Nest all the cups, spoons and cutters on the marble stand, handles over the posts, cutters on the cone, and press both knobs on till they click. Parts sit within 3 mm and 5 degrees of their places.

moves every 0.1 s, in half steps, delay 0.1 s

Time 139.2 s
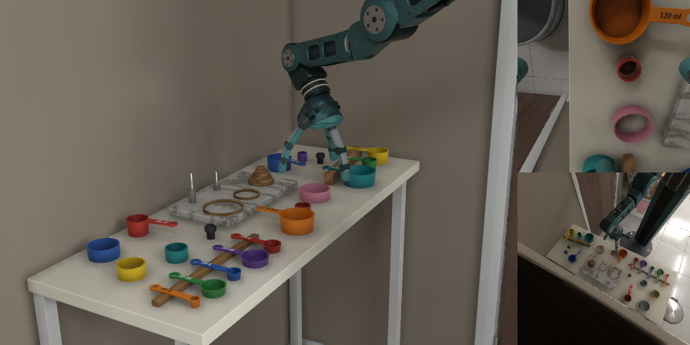C518 R528616614500600500445500583148t500416653i573542653m427542653e558534583

hold
R498504504501494504500t500506500i495497500m505497500
R492512510505486511500t500512500i490494500m510494500
R491520518510472522500t500511500i490494500m510494500
R490526524516454530500t500509500i491495500m509495500
R493526522519444531500t500506500i491495500m509495500
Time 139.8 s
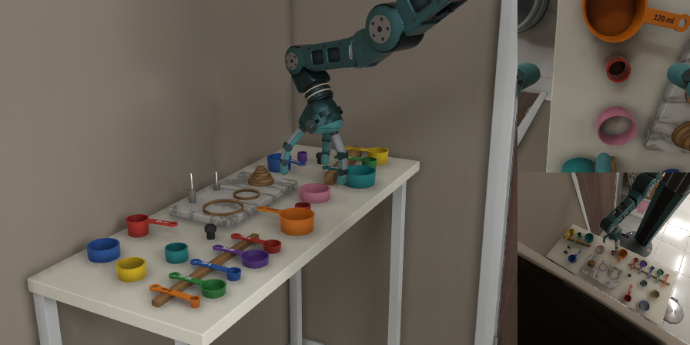C518 R526620617488599504433489573127t500428653i562536653m438536653e561538581

R500520517521438530500t500505500i491495500m509495500
R510514508520434525500t500505500i491495500m509495500
R522508497520432518500t500507500i497498500m503498500
R534502489522430511500t500508500i496498500m504498500
R545498481522430504500t500508500i497498500m503498500
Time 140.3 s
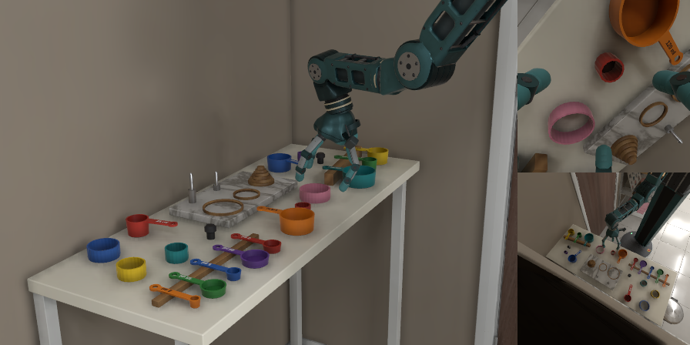C518 R528623620462593505410462519104t500438653i552530653m448530653e572554570

R559492473520430498500t500503500i489494499m511494499
R570486468519428492500t500498500i499499500m501499500
R583482465519430485500t500499500i499500500m501500500
R595478461518434477500t500502499i503502500m497502500
R600472458515440473500
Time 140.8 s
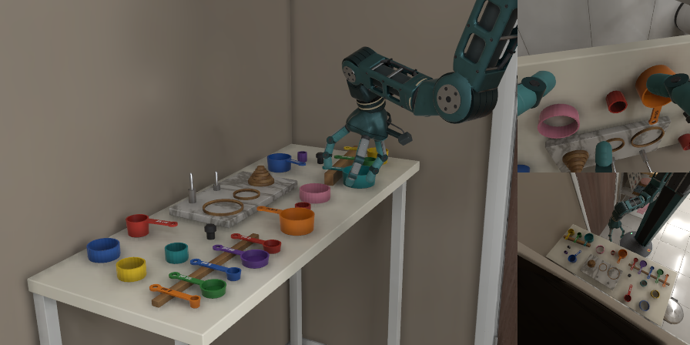C518 R547620612468595498416471454094t500441653i547527653m453527653e587566553

R601466456513444469500t500502500
R595466461511454470500
R584468466508464473500
R564472473504474478500
R545480481503482483500
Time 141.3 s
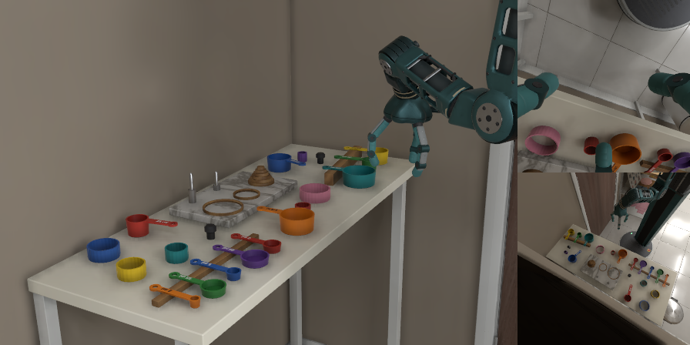C518 R573611601494600500440496420094t500444653i548528652m452528652e600571536

R525490490500490490500
R509496496499496496500
hold
hold
B501500501
B507500504
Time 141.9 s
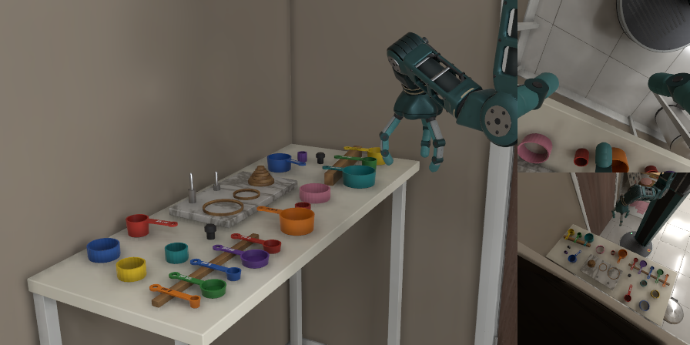C518 R578609599500600500445500416094t500444653i548528652m452528652e602571532

B518500510
B531500518
R494504509 B542501524
B552501530
R493502505 B559502533
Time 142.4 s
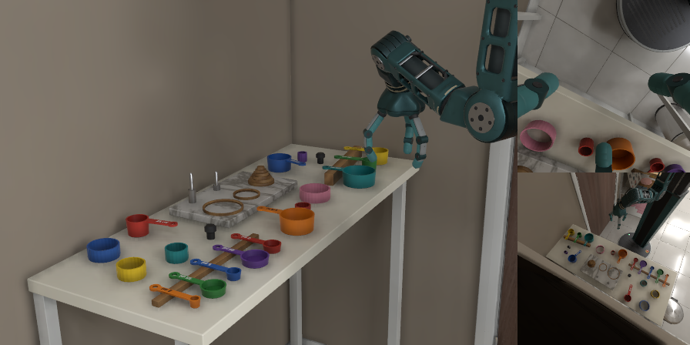C518 R567609607500600500449500414094t500444653i548528652m452528652e594571541

B564502536
B565502537
B565502536
B561502535
B556502531
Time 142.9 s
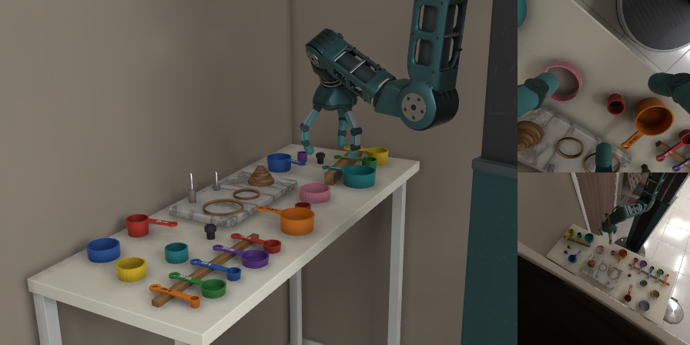C518 R534609627500600500461500408094t500444653i548528652m452528652e570571565

R502500499 B548501527
B539501521
B527501515
B514501508
hold
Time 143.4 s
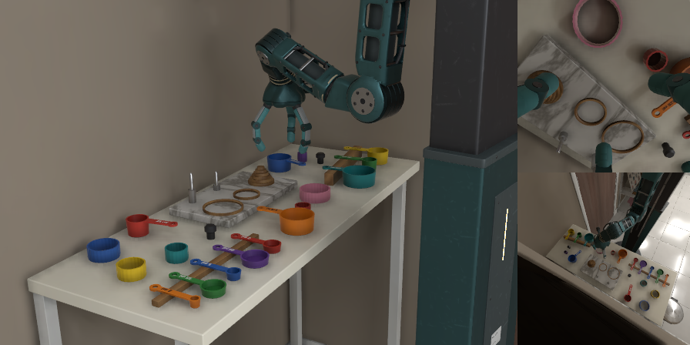C518 R509610639500600500470500405094t500444653i548528652m452528652e551571580

hold
hold
hold
hold
R510506510 B500500500
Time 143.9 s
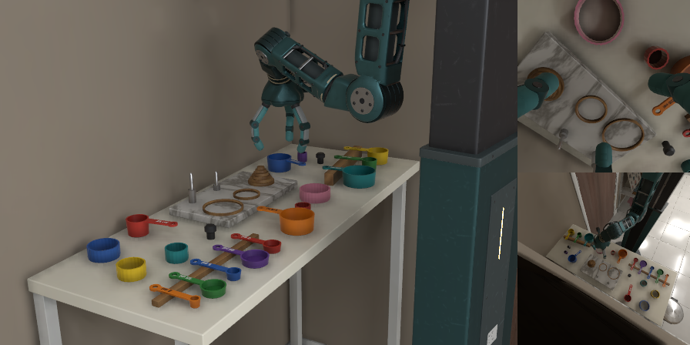C518 R509609638500600500470500405094t500444653i548528652m452528652e551571580

R529508517
R553514527
R569518540500498500500
R581524551
R590528556502496499500
